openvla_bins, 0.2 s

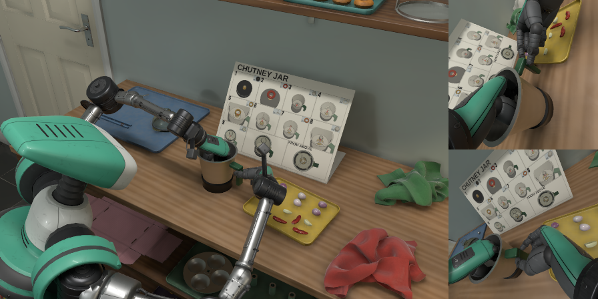R 53 68 1251, -68 -2 73, 72 -15 67, 9, tips 16 30 124, 16 63 125, 6 45 63, -10 43 56, -22 42 51. L -21 64 1326, -2 71 70, -98 11 -15, 17, tips 15 -25 124, 15 -68 125, 7 -45 63, -10 -42 56, -22 -42 51. Base. Camera 878, 0 -81 -58

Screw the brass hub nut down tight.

128 128 128 128 128 128 0 128 128 128 128 128 128 128 128 128 128 128 128 128 128 128 128 128 127 128 149 143 4 128 128 128 128 128 128 128 128 128 128 128 128 128 128 128 128 128 128
